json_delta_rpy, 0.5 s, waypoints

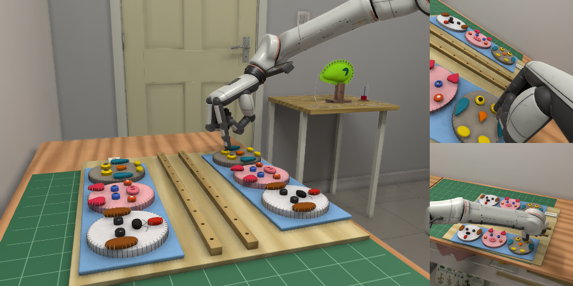R 581 -402 62, 8 13 -99, 100 3 9, 0, tips 30 62 114, 24 67 177, 9 62 105, -14 57 94, -32 55 85. Base. Camera 909 497 321, -30 -92 -26, -95 31 1

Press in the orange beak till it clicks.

{"arm": {"position": {"x": -31.6, "y": 20.2, "z": 0.6}, "rotation": {"roll": -0.2, "pitch": 0.1, "yaw": 0.0}, "thumb": {"thumb_x": 0.4, "thumb_y": 0.8, "thumb_z": 0.7}, "index": {"index_x": 0.0, "index_y": 1.0, "index_z": 0.0}, "middle": {"middle_x": 0.0, "middle_y": 0.0, "middle_z": -0.1}, "ring": {"ring_x": 0.0, "ring_y": 0.0, "ring_z": -0.1}, "little": {"little_x": 0.0, "little_y": 0.0, "little_z": -0.1}}}
